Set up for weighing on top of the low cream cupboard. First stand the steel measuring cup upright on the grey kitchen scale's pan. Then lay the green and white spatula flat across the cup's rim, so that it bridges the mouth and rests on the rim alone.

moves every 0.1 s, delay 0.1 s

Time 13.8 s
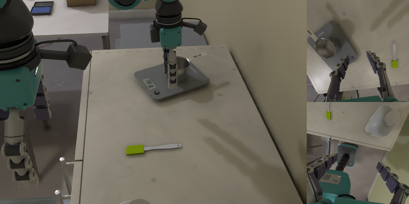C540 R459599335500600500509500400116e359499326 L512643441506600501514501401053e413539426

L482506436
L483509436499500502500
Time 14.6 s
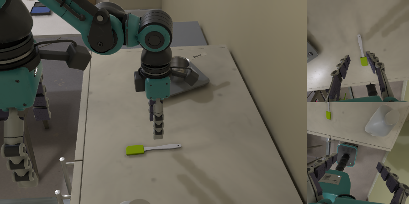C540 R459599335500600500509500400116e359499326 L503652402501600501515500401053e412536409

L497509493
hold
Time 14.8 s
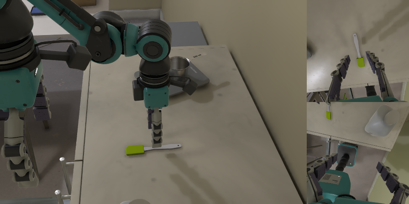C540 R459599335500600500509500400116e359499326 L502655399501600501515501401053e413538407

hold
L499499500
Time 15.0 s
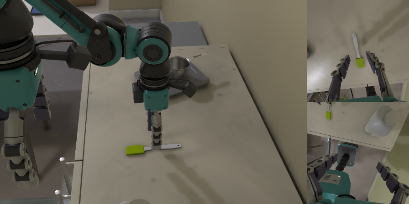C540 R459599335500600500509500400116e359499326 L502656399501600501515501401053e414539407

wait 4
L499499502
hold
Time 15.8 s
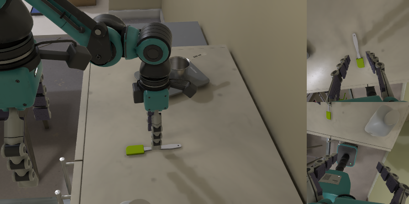C540 R459599335500600500509500400116e359499326 L502656399500600501515500401053e414539407

hold
L499508500499500500489
L498518500499500500478
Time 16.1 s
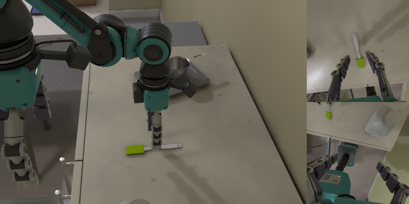C540 R459599335500600500509500400116e359499326 L502656399500600501515500401053e414539407

L499523500
L499521500
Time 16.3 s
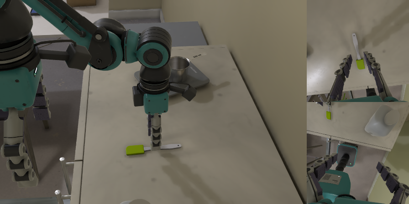C540 R459599335500600500509500400116e359499326 L502660399500600500515500401032e415540407

L499515500
L498508500
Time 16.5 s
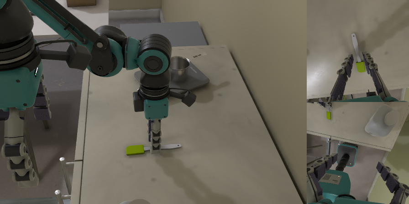C540 R459599335500600500509500400116e359499326 L502664399500600500515500401031e416543407

L498503500
hold
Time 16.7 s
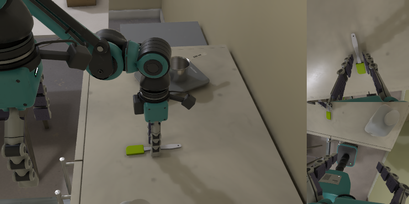C540 R459599335500600500509500400116e359499326 L502665399500600500515500401031e417544407

L499499500
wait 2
L499500500500501501500
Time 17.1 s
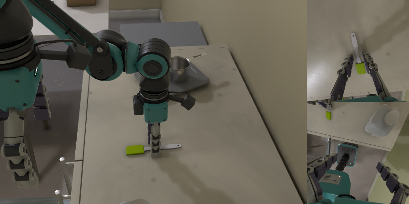C540 R459599335500600500509500400116e359499326 L502665399500600500515500401031e417544407

L499501500
hold
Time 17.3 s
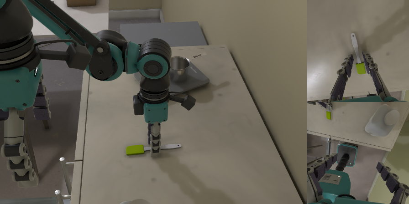C540 R459599335500600500509500400116e359499326 L502665399500600500514500401031e417544407

hold
hold
L499501500500500500490
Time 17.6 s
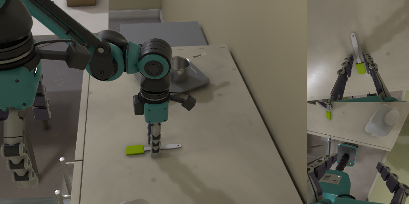C540 R459599335500600500509500400116e359499326 L502665399500600500514500401031e417545407

L499501500500500500490
L499501500500500500490
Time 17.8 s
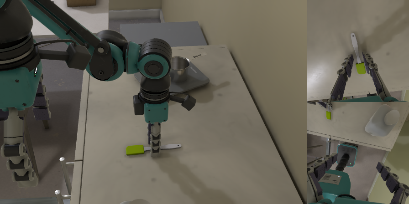C540 R459599335500600500509500400116e359499326 L502665399500600500514500401025e417545407

L499500500500500500478
hold
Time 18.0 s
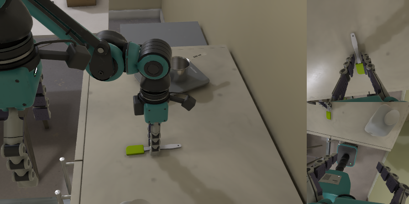C540 R459599335500600500509500400116e359500326 L502666399500600500514500401018e417545407

hold
hold
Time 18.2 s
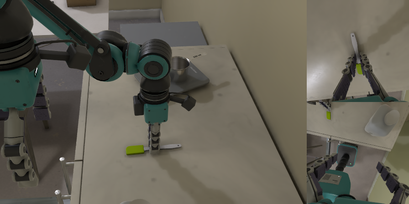C540 R459599335500600500509500400116e359500326 L502666399500600500514500401012e417545407

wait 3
L499493501
L500485502500501500500
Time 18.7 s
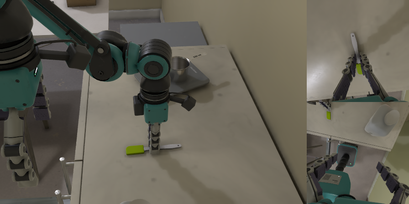C540 R459599335500600500509500400116e359499326 L502666399500600500514500401012e417545407

L501471508500503500500
L503460516500507500500
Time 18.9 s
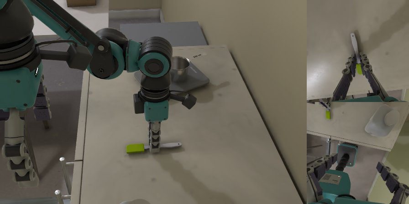C540 R459599335500600500509500400116e359500326 L502663399500600500514500401012e417544407

L507455529500512500500
L510456541500516500500
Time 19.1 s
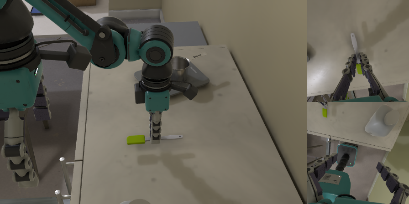C540 R459599335500600500509500400116e359499326 L503657402499600500510500400012e415541408

L513462551500519500500
L515468556500521500500
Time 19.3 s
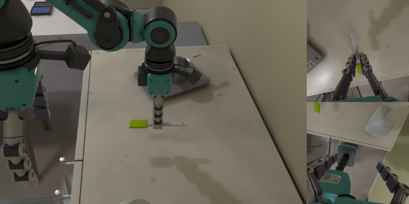C540 R459599335500600500509500400116e359499326 L505650409499600500500500400012e413538411

L516474559500522499500
L516478561500522499500
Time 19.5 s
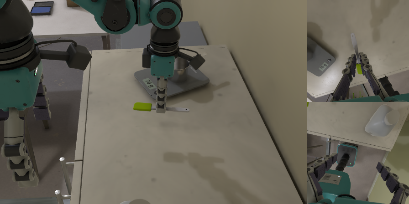C540 R459599335500600500509500400116e359499326 L507645418499600500488500401012e413537415

L516482563500521499500
L517485564500521500500
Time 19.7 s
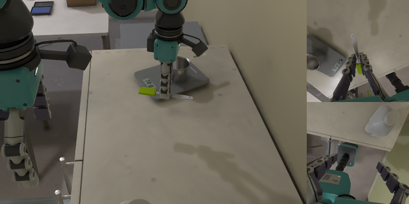C540 R459599335500600500509500400116e359499326 L510642428499600500476499403012e413537419

L517489564500521500500
L517492564501522499500
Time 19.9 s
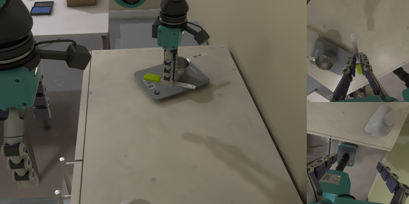C540 R459599335500600500509500400116e359499326 L513639439499600499464499407012e414540424

L517496564501522499500
L516499563501522499500
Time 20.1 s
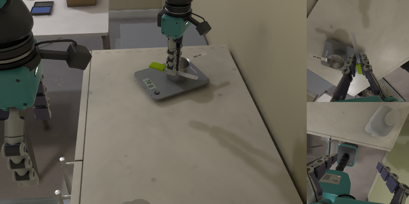C540 R459599335500600500509500400116e359499326 L516638449499600499453499412012e416544428

L514504557500521499500
L512509548500521499500
